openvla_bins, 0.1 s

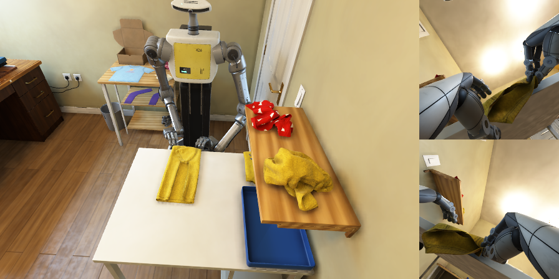R -203 40 1337, 26 76 -60, 9 -64 -77, 0, tips 17 41 135, 26 53 135, 6 54 137, -11 51 132. L -69 68 1336, -34 64 -69, -2 73 68, 75, tips 11 -6 134, 25 -96 136, 6 -97 135, -11 -97 131. Base. Camera 1697, 4 -75 -65

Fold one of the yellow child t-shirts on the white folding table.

128 128 128 128 128 128 0 128 128 128 128 128 128 128 128 128 128 128 128 127 127 127 128 128 128 165 128 126 128 128 131 128 128 131 128 128 131 128 128 128 128
